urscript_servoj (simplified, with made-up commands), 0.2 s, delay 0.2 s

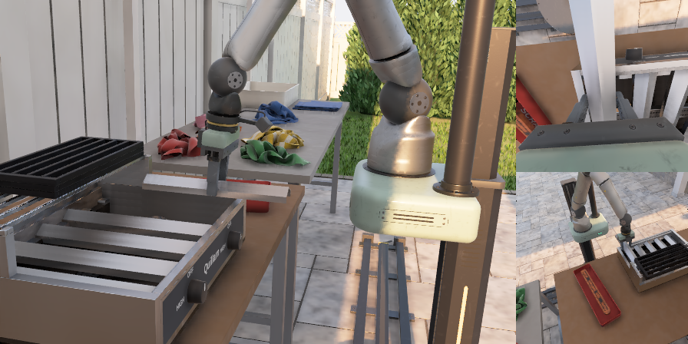R joints -30 25 3 122 -9 30 42, 412 231 127, 9 -1 -100, 2 100 0, 50. Torso joints 574. Camera 111 1259 441, 20 -95 -26, -98 -21 3
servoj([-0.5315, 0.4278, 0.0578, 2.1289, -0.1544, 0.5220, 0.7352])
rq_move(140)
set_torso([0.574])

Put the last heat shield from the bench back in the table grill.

servoj([-0.4545, 0.5714, 0.0674, 1.8557, -0.1367, 0.6427, 0.6364])
rq_move(163)
